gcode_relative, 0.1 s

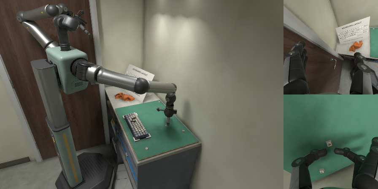R 541 -548 44, 3 2 -100, 78 63 3, 15, tips 0 -18 129, 23 102 129, 0 16 131, -23 102 129. L 328 244 675, 75 16 -64, -17 -89 -42, 126, tips 0 76 145, 23 -74 147, 0 -74 147, -23 -74 147. Base. Camera -322 -1169 871, 59 64 -48, 74 -67 2

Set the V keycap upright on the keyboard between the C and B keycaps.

T1 G91 G1 X-0.8 Y0.6 Z-2.0 A0.0 B0.0 C3.0 S15.7
